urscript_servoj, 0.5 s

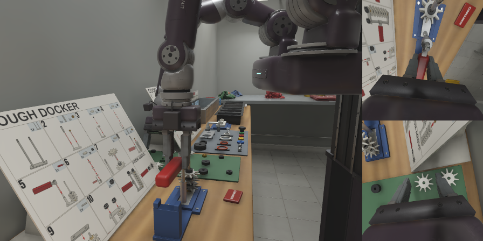R joints -5 61 27 81 84 31 21, 462 -36 62, 7 52 -85, 99 -12 1, 64. L joints 5 11 67 91 -14 10 93, 339 221 135, 1 4 -100, -99 10 0, 26. Torso joints 880. Base. Camera 246 719 326, 16 -97 -19, -99 -16 -2
servoj([-0.0948, 1.0590, 0.4762, 1.4065, 1.4687, 0.5401, 0.3707]) # right
rq_move(82) # right
servoj([0.0794, 0.1844, 1.1778, 1.5919, -0.2405, 0.1817, 1.6270]) # left
rq_move(184) # left
set_torso([0.880])
set_base([0.000, 0.000, 0.0000])

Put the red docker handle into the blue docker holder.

servoj([0.0803, 0.2150, 1.2108, 1.5442, -0.2757, 0.1670, 1.6607]) # left
rq_move(211) # left
set_base([0.000, 0.000, 0.0003])
